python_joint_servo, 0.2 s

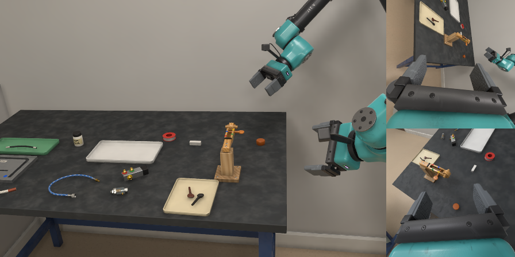R joints 10 19 116 94 21 44, 582 -242 226, 73 44 -52, 52 -86 0, 89. L joints 21 9 125 82 40 88, 480 284 252, 68 -61 -41, -26 -72 64, 94. Camera 654 1176 741, 12 -90 -43, -99 -9 -8
right.servo_j([0.173, 0.326, 2.028, 1.645, 0.368, 0.775])
right.gripper.move(0.089)
left.servo_j([0.359, 0.153, 2.184, 1.428, 0.703, 1.544])
left.gripper.move(0.094)

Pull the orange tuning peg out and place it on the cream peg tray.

right.servo_j([0.072, 0.354, 2.013, 1.668, 0.195, 0.912])
right.gripper.move(0.073)
left.servo_j([0.359, 0.153, 2.184, 1.428, 0.704, 1.544])
